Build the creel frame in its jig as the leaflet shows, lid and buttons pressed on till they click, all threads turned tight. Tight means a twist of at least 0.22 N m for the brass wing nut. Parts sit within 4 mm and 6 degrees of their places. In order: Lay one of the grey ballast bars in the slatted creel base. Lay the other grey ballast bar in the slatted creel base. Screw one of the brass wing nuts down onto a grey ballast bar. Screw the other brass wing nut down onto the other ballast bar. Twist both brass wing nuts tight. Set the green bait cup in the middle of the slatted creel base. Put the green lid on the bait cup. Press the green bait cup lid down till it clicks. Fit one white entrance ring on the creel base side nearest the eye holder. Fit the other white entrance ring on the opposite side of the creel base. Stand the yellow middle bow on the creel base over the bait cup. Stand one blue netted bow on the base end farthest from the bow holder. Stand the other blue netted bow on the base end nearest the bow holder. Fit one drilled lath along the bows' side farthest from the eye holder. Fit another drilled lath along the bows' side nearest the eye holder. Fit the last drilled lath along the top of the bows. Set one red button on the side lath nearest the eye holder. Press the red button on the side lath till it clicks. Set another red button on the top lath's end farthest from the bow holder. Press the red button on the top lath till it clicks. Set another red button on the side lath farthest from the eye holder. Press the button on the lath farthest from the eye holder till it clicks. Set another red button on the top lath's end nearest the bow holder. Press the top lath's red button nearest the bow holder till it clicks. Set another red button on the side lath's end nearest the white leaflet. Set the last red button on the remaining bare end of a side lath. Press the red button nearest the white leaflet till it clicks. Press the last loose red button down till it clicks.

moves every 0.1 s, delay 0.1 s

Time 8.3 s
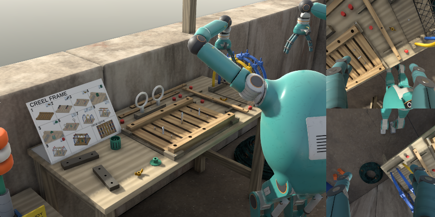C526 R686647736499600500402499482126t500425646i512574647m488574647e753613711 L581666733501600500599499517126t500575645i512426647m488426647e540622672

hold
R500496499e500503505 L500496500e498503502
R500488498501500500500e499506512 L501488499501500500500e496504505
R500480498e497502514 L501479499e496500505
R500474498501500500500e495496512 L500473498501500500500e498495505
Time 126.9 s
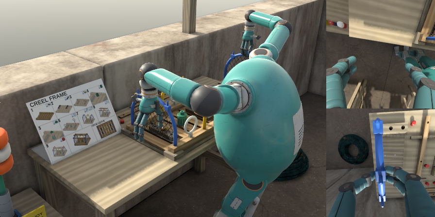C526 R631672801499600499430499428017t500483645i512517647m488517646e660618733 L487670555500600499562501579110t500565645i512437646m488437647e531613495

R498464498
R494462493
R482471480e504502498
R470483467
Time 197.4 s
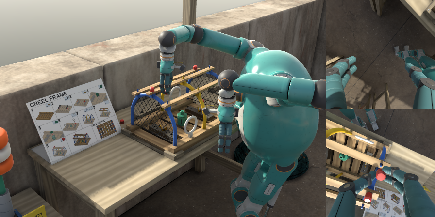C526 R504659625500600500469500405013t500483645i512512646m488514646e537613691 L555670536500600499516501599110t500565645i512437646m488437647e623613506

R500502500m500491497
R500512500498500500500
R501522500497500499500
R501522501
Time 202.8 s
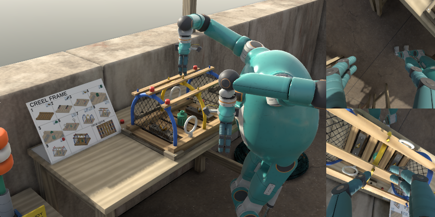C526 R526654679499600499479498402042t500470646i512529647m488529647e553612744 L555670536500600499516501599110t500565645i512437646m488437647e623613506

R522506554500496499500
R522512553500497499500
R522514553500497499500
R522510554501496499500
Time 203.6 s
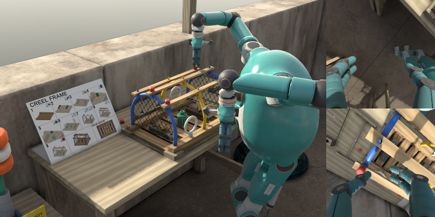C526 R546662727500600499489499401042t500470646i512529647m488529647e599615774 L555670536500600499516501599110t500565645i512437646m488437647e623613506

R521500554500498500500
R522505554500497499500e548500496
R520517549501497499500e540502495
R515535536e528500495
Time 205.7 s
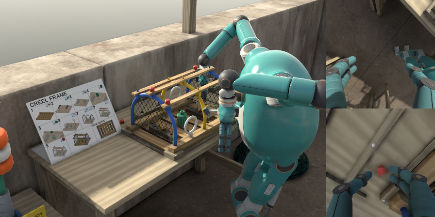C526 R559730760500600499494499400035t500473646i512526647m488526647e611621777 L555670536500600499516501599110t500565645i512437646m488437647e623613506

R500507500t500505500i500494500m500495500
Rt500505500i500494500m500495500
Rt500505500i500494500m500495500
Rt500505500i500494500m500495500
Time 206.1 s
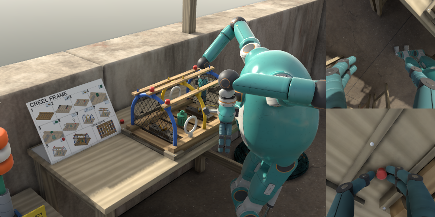C526 R559733760500600499494499400023t500479645i512519647m488520647e609622777 L555670536500600499516501599110t500565645i512437646m488437647e623613506

Rt500505500i500494500m500495500
Rt500501500i500497500m500495500
Rt500503499i500497499m500498499
Rt500509496i500493497m500494497
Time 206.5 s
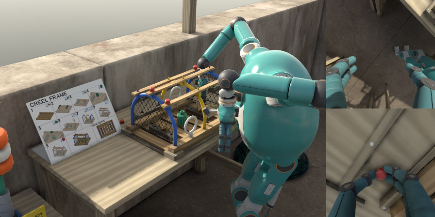C526 R559733760500600499494499400016t500482646i512515647m488516647e609622777 L555670536500600499516501599110t500565645i512437646m488437647e623613506

Rt500516493i500489495m500490496
Rt500517493i500487495m500488496
hold
Rm500488496
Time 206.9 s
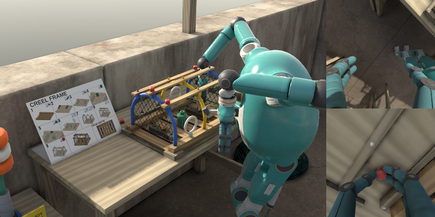C526 R559733760500600499494499400013t500484645i512514647m488515646e609622777 L555670536500600499516501599110t500565645i512437646m488437647e623613506

R500498500t500510496i500491496m500492497 L498500500t500496500i500505500m500504500
R500485500 L491500498500502500500t500488500i500513500m500512500
R500468500 L483499497500503500500t500488500i500513500m500512500
R499453499 L476499495500505500500t500491500i500513500m500512500
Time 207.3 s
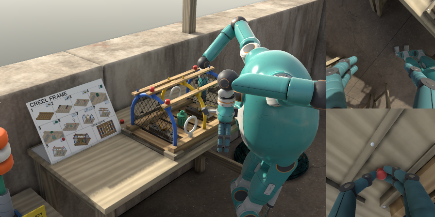C526 R559731760500600499494499400013t500484645i512514647m488515647e610621777 L553670536500600499517501599101t500560646i512443646m488441647e621613505

R499444499t500511496e533488495 L471499495500506500500t500495500i500513500m500512500
R499440500t500513495i500489496m500490496e532490494 L467499494500508500500t500496500i500513500m500512500
R500439500t500514494i500488495m500489495e528493494 L464499494500509500500t500494500i500512500m500512500
R500440500t500515493i500487495m500488495 L463500493500510501500t500492500i500512500m500512500
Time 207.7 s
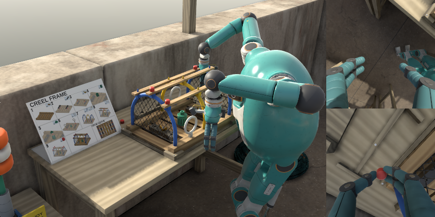C526 R558707760500600500494500400013t500484645i512514646m488515647e624615775 L541670534501600500526500596076t500551646i512459646m488457647e609616504

R498439498 L463498493499511501500t500491500i500505500m500511500
R495441493t500515494 L463499493499511500500t500491500i500505500m500505500
R491443485 L462499494500510500500t500489500i500503500m500504500
R485449474 L462499494500510501500t500496500i500501500m500501500
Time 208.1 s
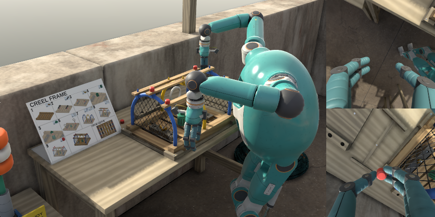C526 R558681758500600500494500400013t500485645i512514646m488515646e631614773 L525669531500600500541500591056t500541646i512468646m488469647e594620505

R480457464 L463499493499511501500t500496499i500505499m500506499
R476469456 L463502493499510500500t500497500i500501500m500502500
R473478450 L464504494500508500500t500495500
R471484447 L469507494500507500500t500498500e474504513
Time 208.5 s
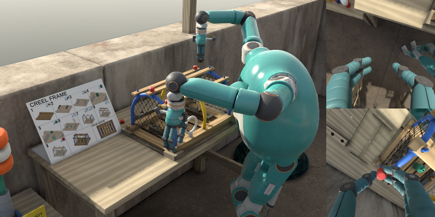C526 R551662744500600500494500400013t500485645i512514646m488515646e617614775 L508669528500600500555500583045t500535645i512472646m488472646e579624509

R472487446t500512495i500489496m500491496 L475510495499506501500t500494499i500505499m500504499
R472488446t500510496i500491497m500492497e437498486 L482512497499504501500t500498500i500500501m500499500
R472488447e440495478 L488513497t500495499i500503499m500503499
R473487446500500501500 L493508498500501501500t500501501i500498501m500498501
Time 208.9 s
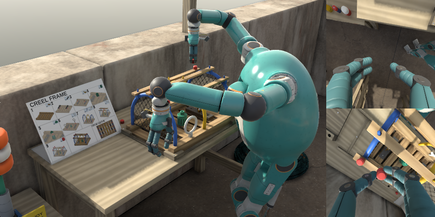C526 R538655720501600499494499400013t500484645i512514646m488515646e589615771 L497673526500600500562500578039t500529645i512473646m488473646e569627514

R473489447t500511496i500490496 L498505500i500498500
R472486447t500510496
R473488447t500511496 Lm500499500
R473489447e460490454
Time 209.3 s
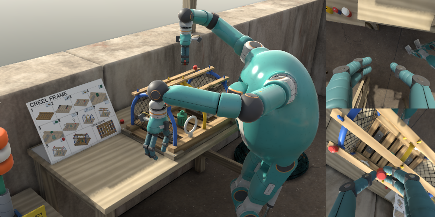C526 R526649697500600499494499400013t500484645i512514646m488515646e565612757 L495675526499600499563501578041t500530646i512472647m488472647e568628515

R472488446t500510496i500491497e466488451
R473487446e473483448
R473488447t500512495i500490496m500491497e479483447
R472491447500500501500t500514494i500488495m500490496e480489444
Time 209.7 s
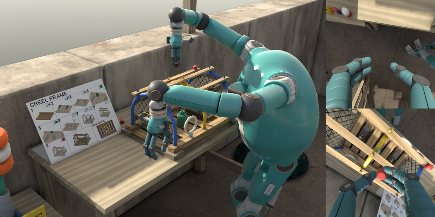C526 R514644673501600499494499400013t500484645i512514646m488515646e549607735 L495675526499600499563501578042t500530646i512471647m488471647e568628515

R473496449t500515494i500487495m500489496e483496445
R480508461
R488514476
R494513490t500512495i500489496m500490496
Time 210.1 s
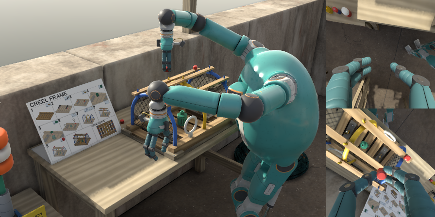C526 R503643651501600500494500400013t500485645i512514646m488515646e542605712 L495675525499600500563501578042t500530646i512471647m488471647e568628515

Rt500510496i500491497m500492497
hold
R500500500
hold
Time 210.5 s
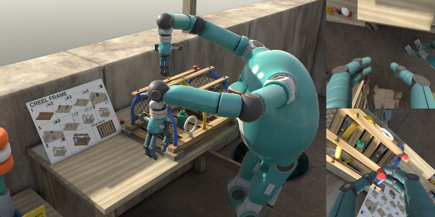C526 R502646649500600499494499400013t500484645i512514647m488515646e541606710 L495675526499600500563501578042t500530646i512471647m488471647e568628515

B500501496
B501503489
B501506480
B501508473
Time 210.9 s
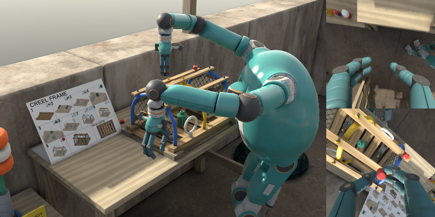C526 R502646651500600499492499400013t500484645i512514647m488515646e542606711 L493675528499600499565501576042t500530646i512471647m488471647e566628515

B501510465
B502512458
L500500500 B503514451
B503515445
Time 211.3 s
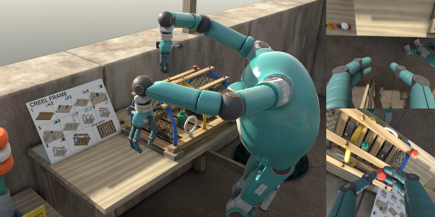C526 R503646660500600499481499402013t500484645i512514647m488515646e549606714 L480675538499600500573501568042t500530646i512471647m488471647e553628517

B503517439
B504518435
B504520430
B504521426
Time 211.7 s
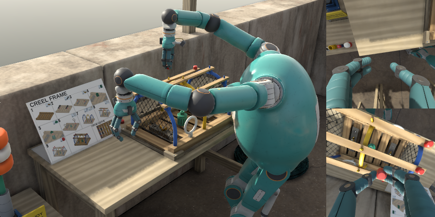C526 R507646674500600499462499407013t500484645i512514647m488515646e562606719 L461675560499600500585501553042t500530646i512471647m488471647e530628525

B504522423
B505522420
B505522419
B505523418
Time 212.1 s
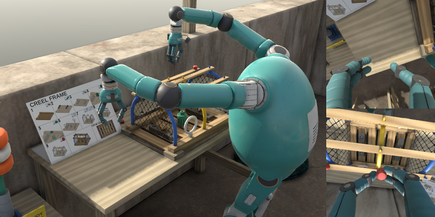C526 R516646691499600499441499419013t500484645i512514647m488515646e580606722 L444675591499600500595501532042t500530646i512471647m488471647e503628540

B505523418
B505523419
B504522421
B504522422
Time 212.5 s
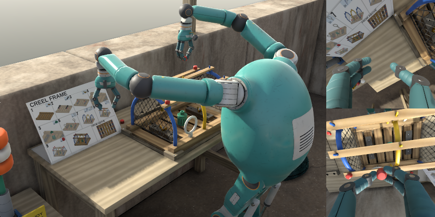C526 R530646706499600499423499436013t500484645i512514647m488515646e599606720 L435675626499600500600501507042t500530646i512471647m488471647e480628562

B504521426
B504519431
B504518435
B504517440
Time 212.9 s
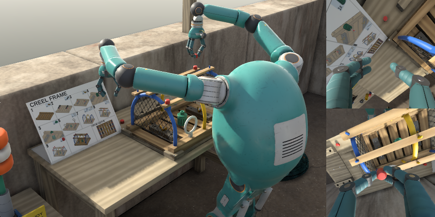C526 R544646716499600500411499455013t500484645i512514647m488515646e615606714 L435676659499600500599501485042t500530646i512471647m488471647e464628588

B503516445
B502514451
B502511458
B502509466
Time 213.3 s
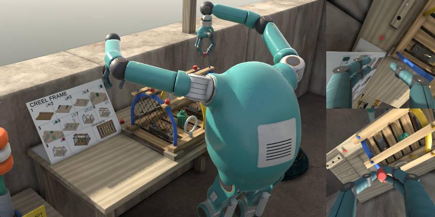C526 R556646721499600500405499470013t500484645i512514647m488515646e626606707 L439676683499600500595501469042t500530646i512471647m488471647e455628609

B501508473
B501506481
B500503489
hold
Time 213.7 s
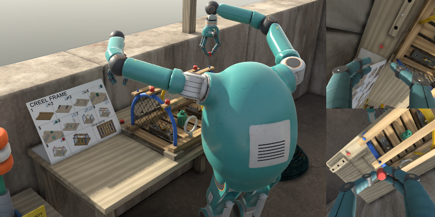C526 R562646723499600500403499477013t500484645i512514647m488515646e632606703 L442676694499600500592501462042t500530646i512471647m488471647e453628620

hold
hold
hold
R500511499498500501500
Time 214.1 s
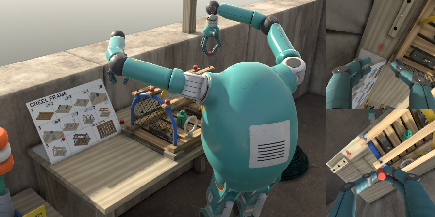C526 R563646723499600500403499477013t500484645i512514647m488515646e632606702 L442675694499600500592501462042t500530646i512471647m488471647e453628621

R502522498496500503500
R503528499496500503500
R502527500498500503500
R500522499499500502500
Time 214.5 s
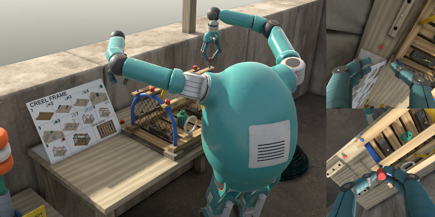C526 R563655722496600495403495477013t500484645i512514647m488515646e635611705 L442676694499600500592501462042t500530646i512471647m488471647e453628621

R499515499
R500511500
R500511500
hold
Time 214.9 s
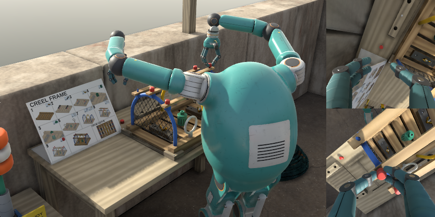C526 R563662722495600495403494478013t500484645i512514647m488515646e637616706 L442675694499600500592501462042t500530646i512471647m488471647e453628620

R500502500
Rt500511496i500489496m500491497
Rt500513495i500488495m500490496
Rt500510496i500490496m500492497
Rt500504499i500497499m500497499
R500502501t500499500i500501500m500501500
Rt500498500i500502500m500502500
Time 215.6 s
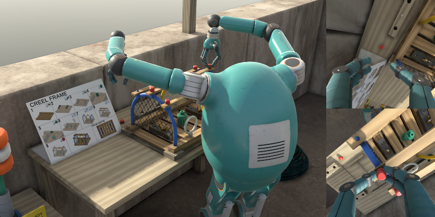C526 R563663722494600495403493478014t500484645i512515647m488515646e637616707 L442676694499600500592501462042t500530646i512471647m488471647e453628621

Rt500497500i500503500m500503500
R500500500t500496500i500504500m500504500
R500498500t500493500i500507500m500506500
R500491500t500493500i500505500m500504500
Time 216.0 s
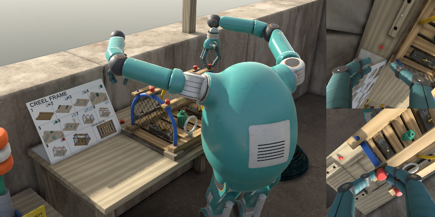C526 R563663722495600495403494478021t500480645i512518647m488519646e637617707 L442676694499600500592501462042t500530646i512471647m488471647e453628621

R499484500t500497500e497489496
R495483498501500499500
R490486497502500498500
R486493496503500497500
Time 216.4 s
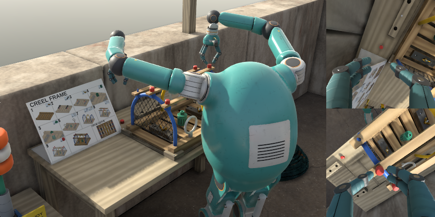C526 R562657721496600496403495477029t500476645i512522647m488522646e636613705 L442675694499600500592501462042t500530646i512471647m488471647e453628620

R485499496504500497500
R490506497
R496510499501500499500
R500512500
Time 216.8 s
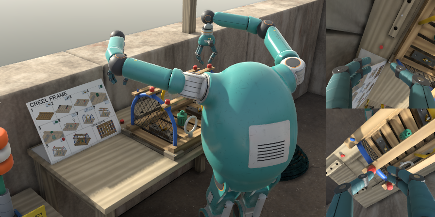C526 R556657720499600500403499477029t500476645i512522647m488522646e629611704 L442676694499600500592501462042t500530646i512471647m488471647e453628621

R500512500
R500515501
R499518501t500498502
R499518502t500497503
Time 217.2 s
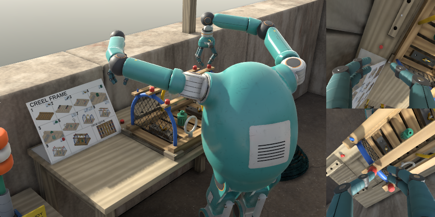C526 R557659720500600501403500477026t500479643i512522647m488522646e629613704 L442675693499600500592501462042t500530646i512471647m488471647e453628621

R499516502t500496504
R498507502t500495505
R498497502t500494505
R499496501t500494504
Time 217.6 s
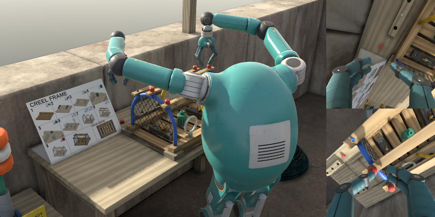C526 R557659720501600500403501477027t500478645i512522647m488522646e628613704 L442676694499600500592500462042t500530646i512471647m488471647e453628621

Rt500496502
Rt500498501
Rt500500499
Rt500503498
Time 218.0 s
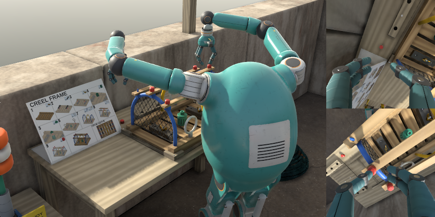C526 R557658720500600500403500477032t500473648i512522647m488522646e628612704 L442675694499600501592501462042t500530646i512471647m488471647e453628620

hold
R500501501
hold
hold
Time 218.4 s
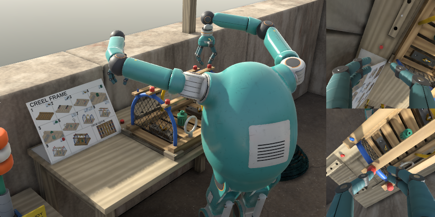C526 R557658720499600500403499477029t500476646i512522647m488522646e629612704 L442675694499600500592501462042t500530646i512471647m488471647e453628620

hold
hold
hold
L500514500
L500529500
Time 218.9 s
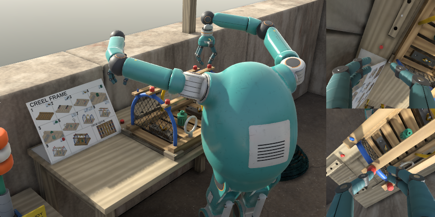C526 R557658720499600500403499477029t500476646i512522647m488522646e629612704 L442675694499600500592501462042t500530646i512471647m488471647e453628620

L500543500
L500551500500501500500
L500556499
L500556499
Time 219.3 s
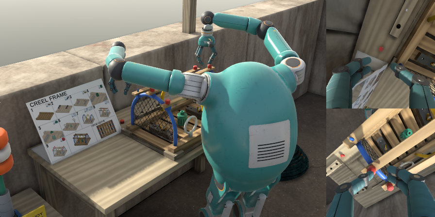C526 R557658720499600500403499477029t500476646i512522647m488522646e629613704 L442693694499600500592501461042t500530646i512471647m488471647e452634620

L500555499
L500553500500501500500
L500545500
L500533500500500500500
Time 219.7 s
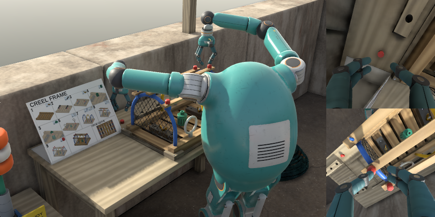C526 R557658720499600500403499477029t500476646i512522647m488522646e629612704 L442717694499600500592500461042t500530646i512471647m488471647e452644621

L500517499
hold
hold
hold
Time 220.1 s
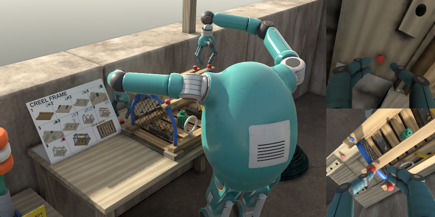C526 R557658720499600500403499477029t500476646i512522647m488522646e629612704 L442726694499600500592500461042t500530646i512471647m488471647e452648622

L501510502t500495500i500504500m500504500
L502520503t500494500i500505500m500505500
L502520501t500494500m500505500
L501512500t500494500i500505500m500505500
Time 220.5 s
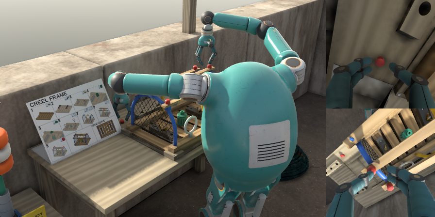C526 R557658720499600500403499477029t500476646i512522647m488522646e629613704 L443730694500600500592500461036t500527646i512474646m488474647e453651624

L500506500t500494500i500505500m500505500
Lt500494500i500505500m500505500
Lt500494500i500505500m500505500
Lt500494500i500505500m500505500
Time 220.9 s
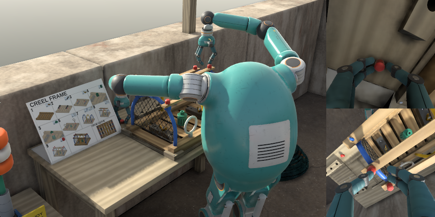C526 R557658720499600500403499477029t500476646i512522647m488522646e629612704 L443733694499600500592500461023t500520646i512479646m488480647e453652624

Lt500494500i500505500m500505500
Lt500499500i500505500m500501500
Lt500496498i500502499m500503499
Lt500490496i500506498m500508497
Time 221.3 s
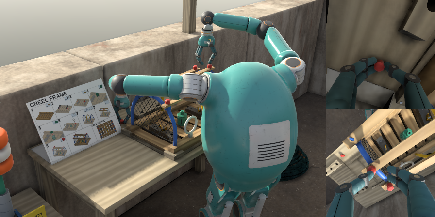C526 R557658720499600500403499477029t500476646i512522647m488522646e629612704 L443733694499600500592500461016t500516646i512483647m488482647e453652624

Lt500484493i500509496m500512496
Lt500488495i500508497m500510497
Lm500510496
Li500508497m500511496
